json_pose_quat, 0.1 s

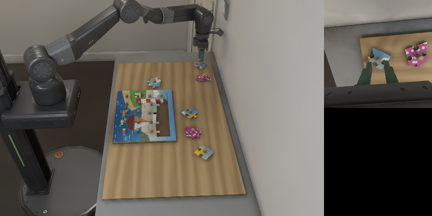R 785 244 66, 2 0 -100, -1 -100 0, 27. Base. Camera 522 -1129 975, 3 74 -67, 100 -5 -1
{"arm": {"position": [0.785, 0.244, 0.066], "rotation": [0.000, 1.000, -0.004, 0.011], "gripper": 0.027}, "base": [0.000, 0.000, 0.000]}

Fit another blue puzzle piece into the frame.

{"arm": {"position": [0.786, 0.244, 0.042]}}
